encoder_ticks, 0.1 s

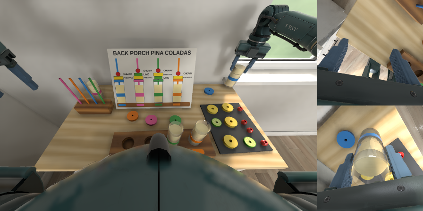R joints 101 40 -101 45 -82 93 -151, 597 -408 179, 0 0 -100, -41 -91 1, 53. L joints 108 84 -80 111 -76 116 -124, 338 413 269, -1 0 -100, 42 -91 -1, 72. Torso joints 428. Base. Head 0 50. Camera 107 0 471, 64 0 -77, 0 -100 0
3197,2499,900,2560,1120,3110,330,53,3281,2999,1142,3315,1181,3371,641,72,428,0,0,2048,2049,2616

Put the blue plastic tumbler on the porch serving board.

3251,2543,881,2733,1143,3124,447,45,3283,3000,1140,3315,1181,3371,641,72,428,0,0,2048,2049,2616
